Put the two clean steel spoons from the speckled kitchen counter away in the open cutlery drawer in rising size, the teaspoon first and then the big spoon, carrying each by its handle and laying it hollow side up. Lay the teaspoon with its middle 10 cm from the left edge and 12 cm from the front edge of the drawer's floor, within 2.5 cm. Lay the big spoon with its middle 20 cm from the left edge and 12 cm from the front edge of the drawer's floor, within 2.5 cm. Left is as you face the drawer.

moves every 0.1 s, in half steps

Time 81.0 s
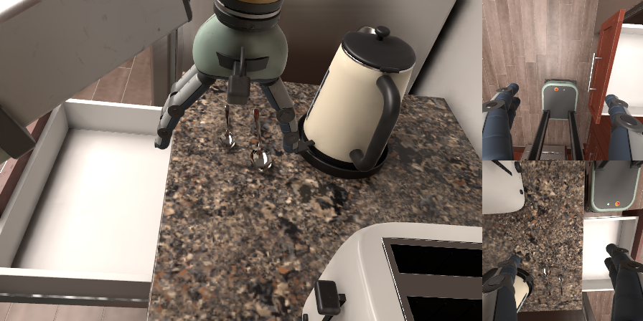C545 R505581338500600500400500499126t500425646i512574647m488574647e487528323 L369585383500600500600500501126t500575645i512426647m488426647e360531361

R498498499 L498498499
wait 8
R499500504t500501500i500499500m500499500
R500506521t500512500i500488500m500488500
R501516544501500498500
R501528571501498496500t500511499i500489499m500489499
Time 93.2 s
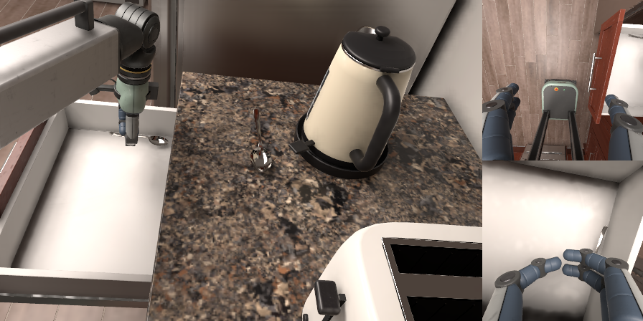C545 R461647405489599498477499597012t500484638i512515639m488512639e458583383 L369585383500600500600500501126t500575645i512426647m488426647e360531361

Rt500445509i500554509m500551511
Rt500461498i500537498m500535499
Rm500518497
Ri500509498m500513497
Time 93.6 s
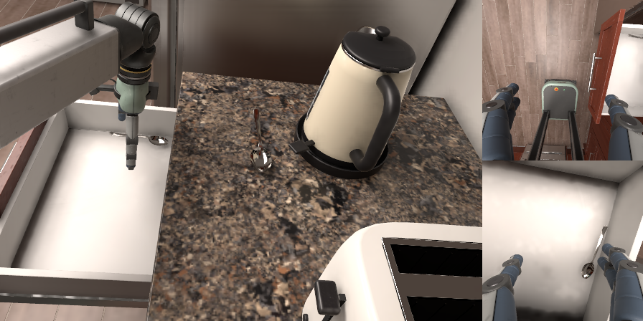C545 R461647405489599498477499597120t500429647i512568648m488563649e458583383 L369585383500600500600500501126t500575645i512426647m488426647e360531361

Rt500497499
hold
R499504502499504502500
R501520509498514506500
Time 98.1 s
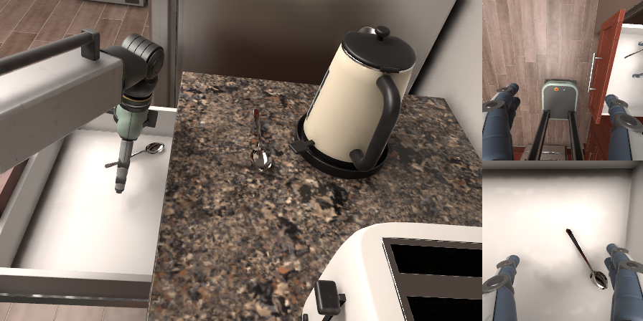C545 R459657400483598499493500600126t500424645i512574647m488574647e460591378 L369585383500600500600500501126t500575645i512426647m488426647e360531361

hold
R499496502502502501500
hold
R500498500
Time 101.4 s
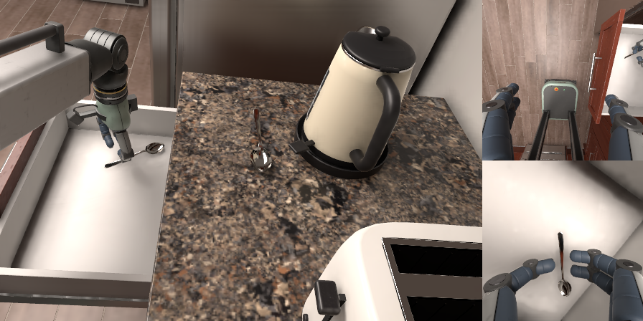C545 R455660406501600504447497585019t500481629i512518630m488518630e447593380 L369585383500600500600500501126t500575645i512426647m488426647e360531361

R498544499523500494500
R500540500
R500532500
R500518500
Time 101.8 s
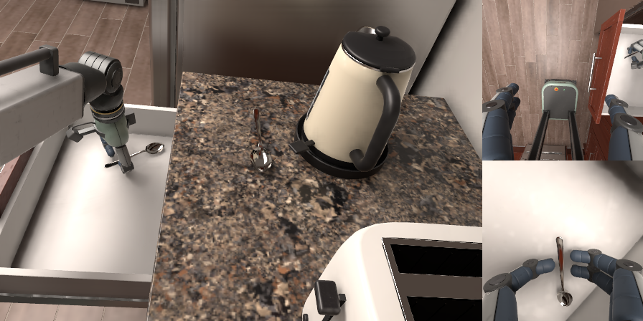C545 R455667406504599514447490584020t500481629i512518631m488518630e445599375 L369585383500600500600500501126t500575645i512426647m488426647e360531361

hold
R498502499
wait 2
Rt500505500i500495500m500495500
hold
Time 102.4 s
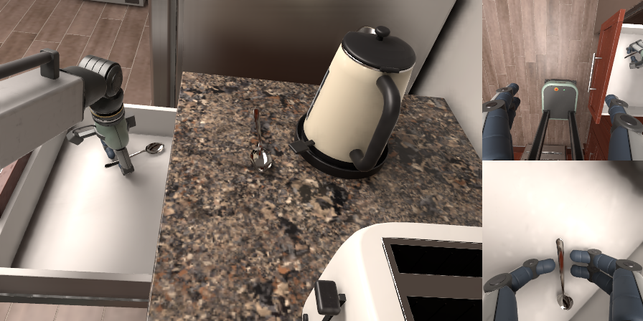C545 R455668406504599514447490584018t500482629i512517631m488517631e445600375 L369585383500600500600500501126t500575645i512426647m488426647e360531361

Ri500495500m500495500
Rt500503501i500495500m500495500
Ri500495500m500495500
Rt500502501i500495500m500495500
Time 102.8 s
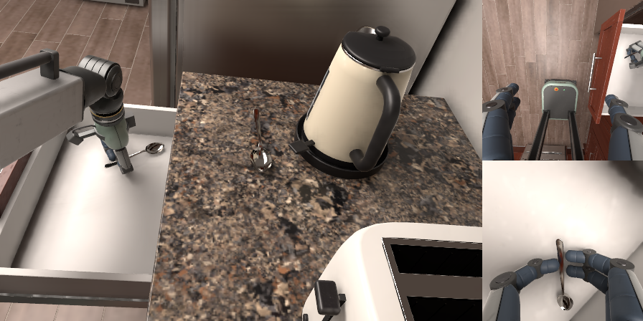C545 R455668406504599514447490584007t500487629i512511631m488511631e445600375 L369585383500600500600500501126t500575645i512426647m488426647e360531361

Rt500503500i500495500m500495500
Rt500504500i500495500m500495500
Rt500500499i500499499m500500499
Rt500502498i500498498m500499498
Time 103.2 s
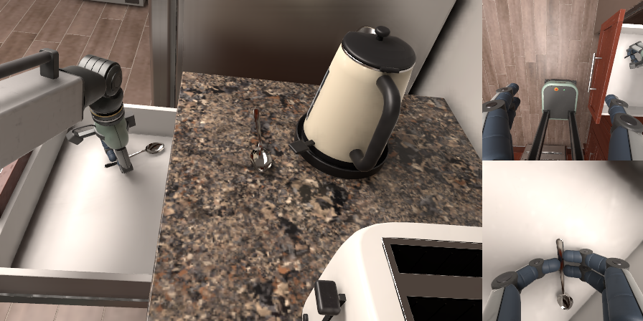C545 R455668406504599514447490584003t500488630i512508631m488508631e445600375 L368585383500600500600500501126t500575645i512426647m488426647e360531361

hold
Rt500504498i500497498m500497499
Rt500503499i500497499
hold
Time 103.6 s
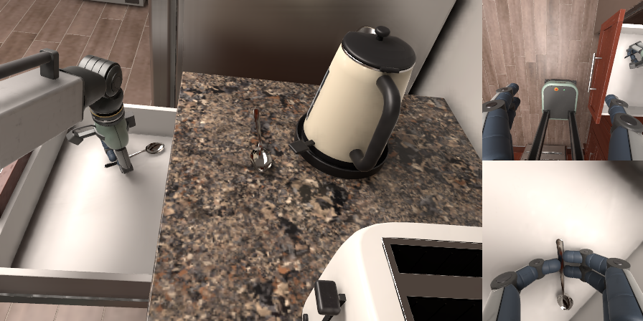C545 R455668406504599514447490584002t500488629i512508630m488508630e445600375 L368585383500600500600500501126t500575645i512426647m488426647e360531361

hold
R500496500
R500492500
R500488500
R500484500
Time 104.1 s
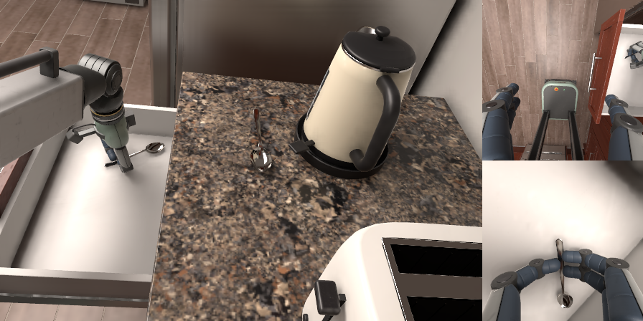C545 R455667406504599514447490584002t500488629i512507630m488507630e445600375 L369585383500600500600500501126t500575645i512426647m488426647e360531361

R500482500
R500480500
R500480500
R500480500
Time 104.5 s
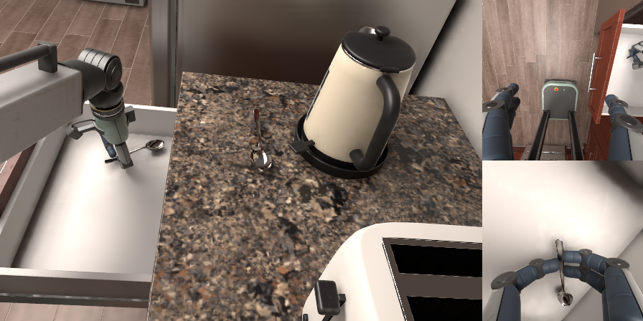C545 R455664406504599514447490584002t500488629i512507630m488507630e445597375 L369585383500600500600500501126t500575645i512426647m488426647e360531361

hold
R498490499
R498496499
hold
hold
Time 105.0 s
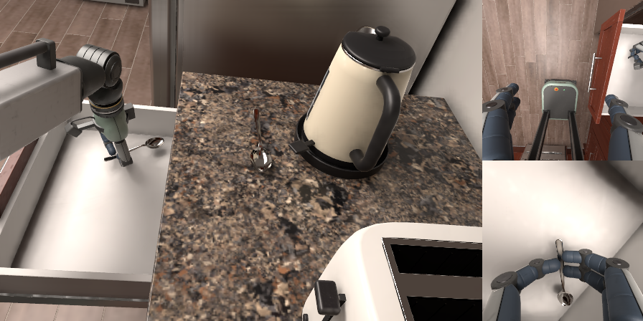C545 R455663406504599514447490584002t500488629i512507630m488507630e445596375 L369585383500600500600500501126t500575645i512426647m488426647e360531361

hold
hold
R496498499500506500500
R492498500498512499500
R484498497494522500500
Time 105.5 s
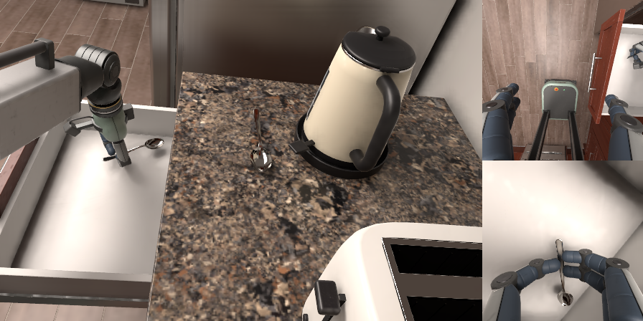C545 R454663406504599513450491586002t500488629i512507630m488507630e445596375 L369585383500600500600500501126t500575645i512426647m488426647e360531361

R478498497492532500500
R474500496490540499500
R472502496490542499500
R470504495489544501500
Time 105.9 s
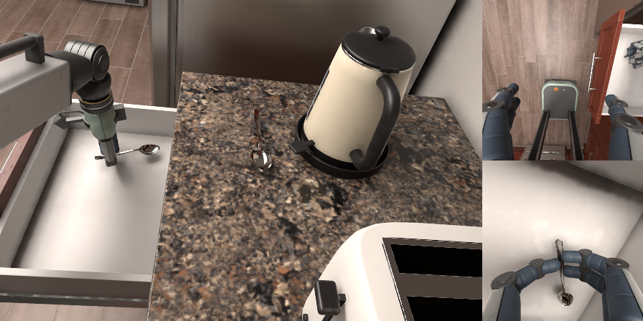C545 R451663406506600508467495594002t500488629i512507630m488507630e441596378 L369585383500600500600500501126t500575645i512426647m488426647e360531361

R472506496489544501500
R472510496489540501500
R476514497490536499500t500504498i500498500
R482516497492528500500
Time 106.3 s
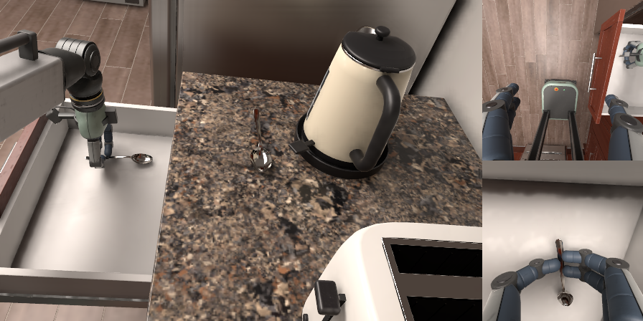C545 R446665405507600499492501600001t500489630i512507630m488507631e437597381 L369585383500600500600500501126t500575645i512426647m488426647e360531361

R488516498494520498500
R492516498
R496514499
R498510499
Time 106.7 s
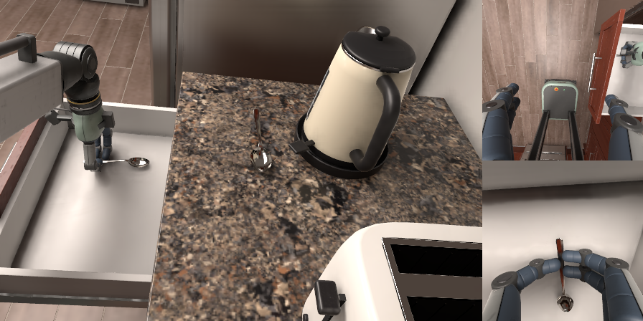C545 R445668404508600497498503600002t500489630i512507631m488507630e435600383 L368585383500600500600500501126t500575645i512426647m488426647e360531361

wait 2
Rt500503498i500498499
R498502499t500501500i500499500m500499500
Rt500499500i500501500m500501500
R498500499t500497500i500504500m500504500
Rt500495500i500506500m500506500
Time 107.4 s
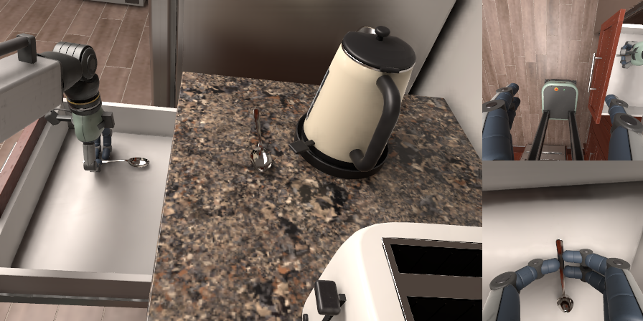C545 R445668404508600497498503600004t500487629i512508631m488508630e435600383 L369585383500600500600500501126t500575645i512426647m488426647e360531361

Rt500489500i500514500m500512501
Rt500493500i500515500
Rt500496500i500513500m500506501
Ri500509500
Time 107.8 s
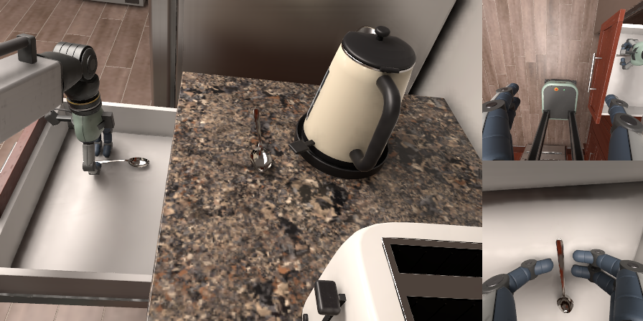C545 R445668404507600497498503600025t500479629i512522630m488519631e435600383 L369585383500600500600500501126t500575645i512426647m488426647e360531361

hold
Ri500502501
Ri500500501
Ri500499501
R500500500i500498501
Ri500497501
Ri500496501
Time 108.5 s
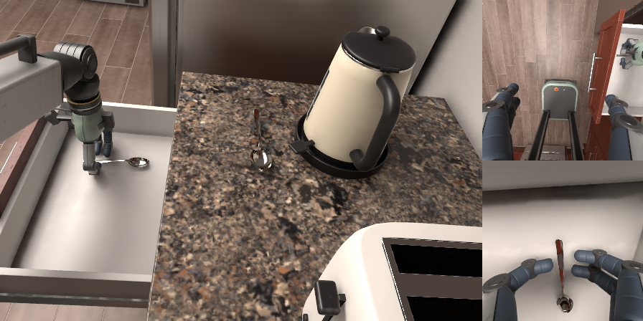C545 R445668405507600497498503600025t500479629i512523630m488519631e435600383 L368585383500600500600500501126t500575645i512426647m488426647e360531361

Ri500496501
hold
Ri500498501
R501490498i500498501
R501470498
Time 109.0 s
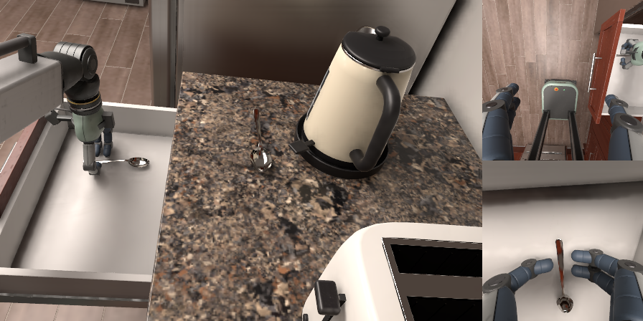C545 R445668405507600497498503600023t500479630i512519630m488519631e435600383 L369585383500600500600500501126t500575645i512426647m488426647e360531361

R500442500500498500500
R500412500500494500500i500501500
R498394499501484498500
R498382499501472498500i500501499
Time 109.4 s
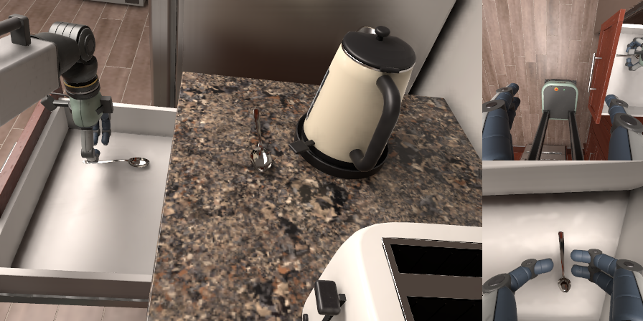C545 R445656404508600497495503600023t500479630i512519631m488519631e435590382 L369585383500600500600500501126t500575645i512426647m488426647e360531361

R501382498499462496500
R503386499498454493500
R511392499498452493500
R521398500500450494500
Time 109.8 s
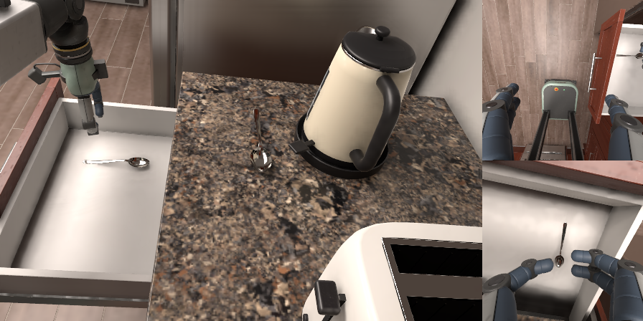C545 R445638404511599499472504596023t500479630i512519630m488519631e434575380 L369585383500600500600500501126t500575645i512426647m488426647e360531361

R538406499500452494500
R556416501500452494500
R573432502498452493500
R587450502498450493500
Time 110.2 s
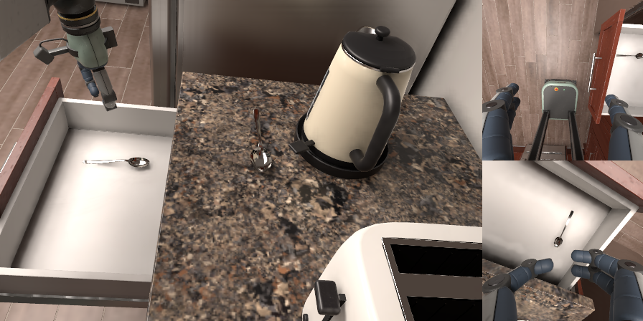C545 R453623405514599503447505585023t500479630i512519630m488519631e439563379 L369585383500600500600500501126t500575645i512426647m488426647e360531361

R596468500498450493500
R602482502500450494500
R604490503500452494500
R604496503500452494500
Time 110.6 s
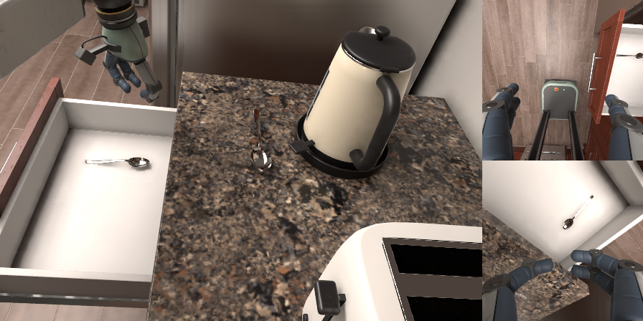C545 R470620405516599506426508567023t500479630i512519630m488519631e451560378 L369585383500600500600500501126t500575645i512426647m488426647e360531361

R604498501498452493500
R604498501500450494500
R604498501500450494500
R604498503500450492500
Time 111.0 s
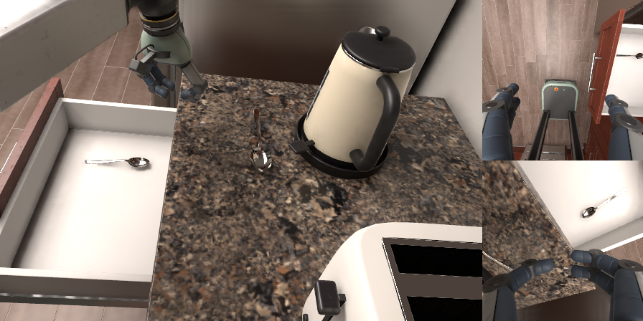C545 R487619406517598510411511544023t500479630i512519630m488519631e466560377 L369585383500600500600500501126t500575645i512426647m488426647e360531361

R604498503500450492500
R604498503500452492500
R606498501500452494500
R606498501498454493500
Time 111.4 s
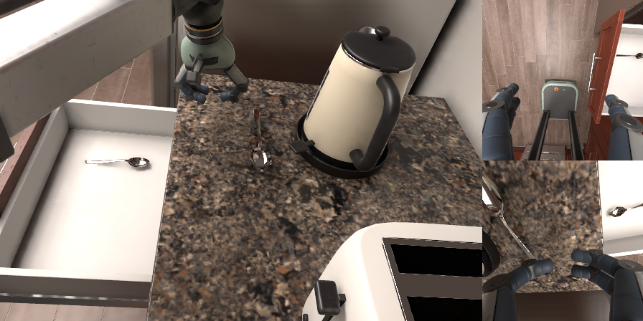C545 R504619406517597515403514518023t500479630i512519630m488519631e480560376 L369585383500600500600500501126t500575645i512426647m488426647e360531361

R602500502500460494500
R591502503499472496500
R575508502501482496500
R554516502501492498500
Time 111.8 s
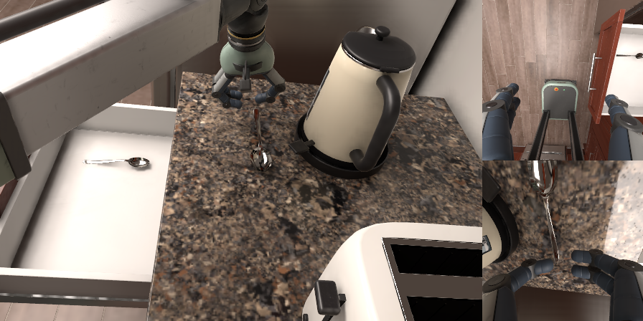C545 R520620407516597518401517499023t500479630i512519630m488519631e495561376 L369585383500600500600500501126t500575645i512426647m488426647e360531361

R534518500
hold
hold
hold
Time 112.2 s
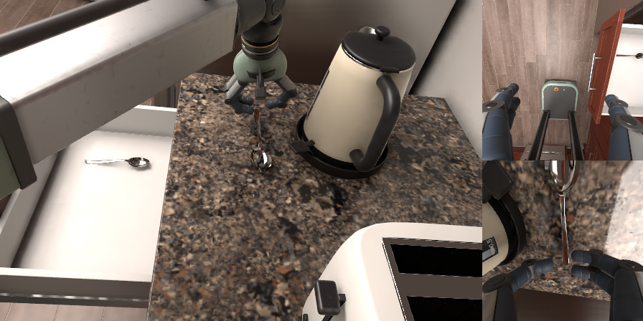C545 R524623407516597518402517498023t500479630i512519630m488519631e499563376 L369585383500600500600500501126t500575645i512426647m488426647e360531361

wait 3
R497496501
hold
hold
R496512499498500499500
R497528497498502499500
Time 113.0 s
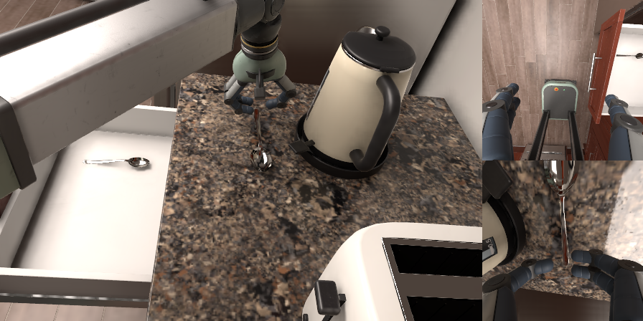C545 R524623407517597518402517498023t500479630i512519630m488519631e499563376 L369585383500600500600500501126t500575645i512426647m488426647e360531361

R497544497
R499546497
R498540499
R498532499
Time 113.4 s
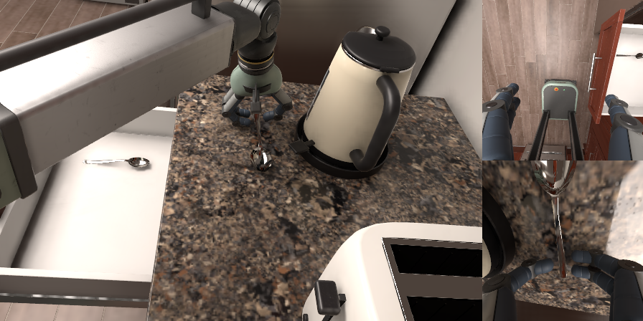C545 R524631407517597517402517498023t500479630i512519630m488519631e498570376 L369585383500600500600500501126t500575645i512426647m488426647e360531361

R498520499
hold
Ri500502503
hold
Ri500503505
Ri500504505
Rt500505500i500498503m500495500
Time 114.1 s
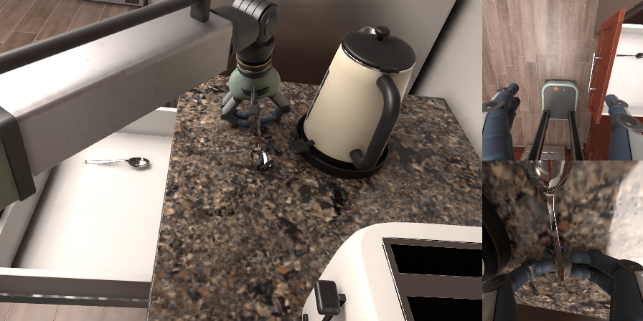C545 R523632407517597517401517499022t500479630i512517628m488519631e498571376 L368585383500600500600500501126t500575645i512426647m488426647e360531361

hold
Rt500505500i500498502m500495500
Rt500504500i500498503m500495500
Rt500503500i500498503m500495500
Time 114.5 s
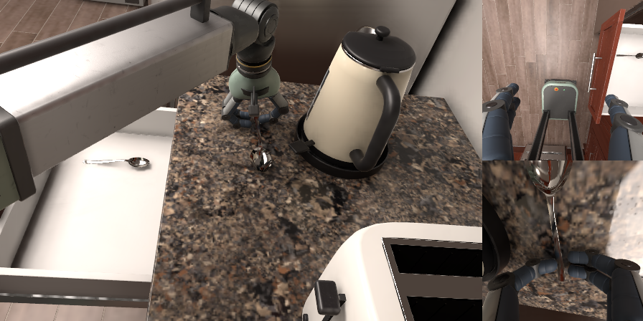C545 R523632407516597517401517499012t500484630i512514628m488514631e498571376 L368585383500600500600500501126t500575645i512426647m488426647e360531361

Rt500503500i500498503m500495500
Rt500504500i500498502m500495500
Rt500504500i500498502m500495500
Rt500499499i500497502m500500499
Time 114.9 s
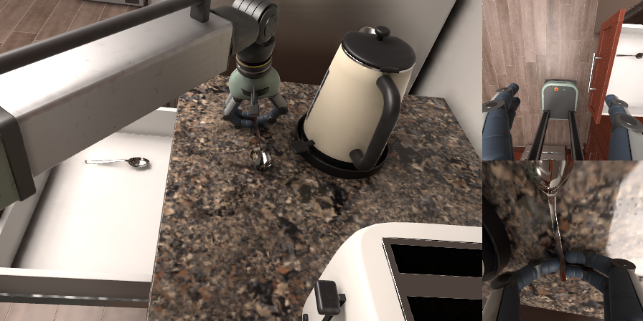C545 R523632407517597517401517498006t500487630i512511629m488510632e498571376 L368585383500600500600500501126t500575645i512426647m488426647e360531361

Rt500499499i500497502m500499499
Ri500497502
Ri500497502
Rt500502499i500502501m500499499
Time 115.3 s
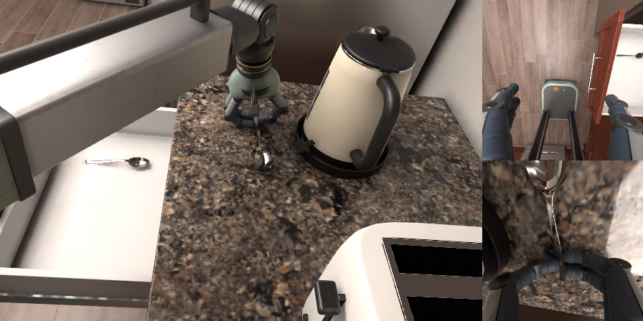C545 R523632407517597517401517498006t500486630i512508629m488509631e498571376 L368585383500600500600500501126t500575645i512426647m488426647e360531361

Rt500505498i500501500m500497498
hold
Rm500497499
hold
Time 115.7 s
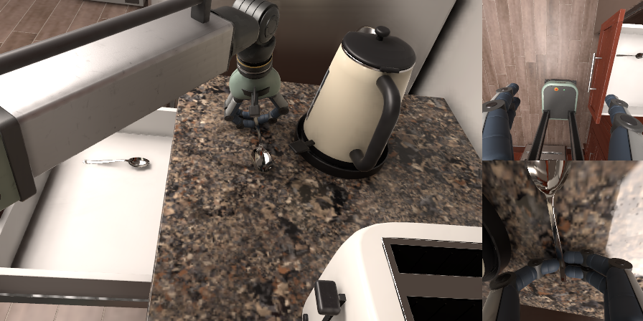C545 R524632407517597517401517498005t500487629i512509629m488510630e498571376 L368585383500600500600500501126t500575645i512426647m488426647e360531361

hold
R488504486492502506500t500505497i500498500m500495497
R475504473486502512500t500506497i500497500m500493497
R462504461482500517500
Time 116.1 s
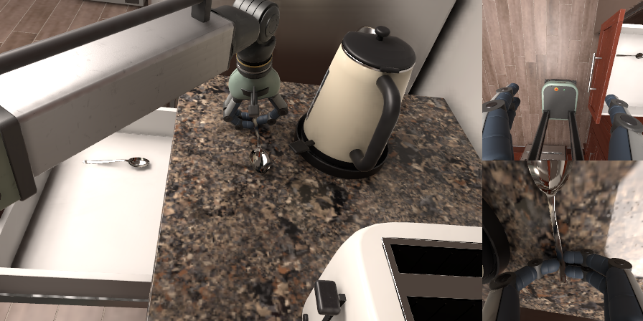C545 R523632406515598515401516499005t500487629i512508629m488510630e498571376 L369585383500600500600500501126t500575645i512426647m488426647e360531361

R457504457479500521500i500497499
R455504457479500521500
R457504457479500521500
R468498469
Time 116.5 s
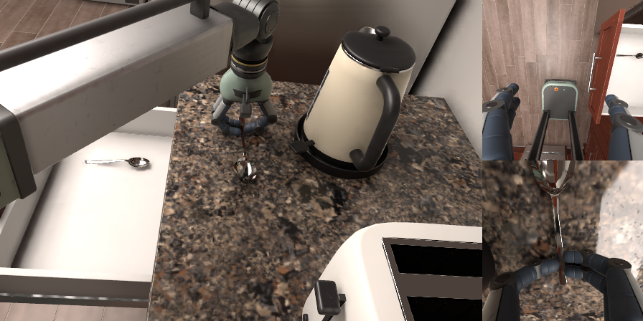C545 R515632398504600504400504498005t500487629i512508630m488509630e498570376 L369585383500600500600500501126t500575645i512426647m488426647e360531361

R481494481
R492488493
R497482497
R498478499t500505497i500498499m500496498
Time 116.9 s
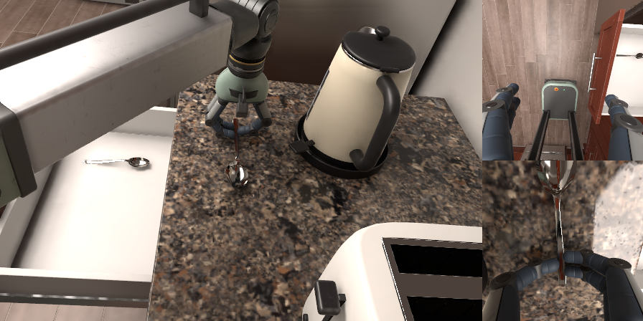C545 R513631396500600500400500497005t500487630i512508630m488509631e498569376 L369585383500600500600500501126t500575645i512426647m488426647e360531361

R498478499
R498478499
R498476499
R498474499
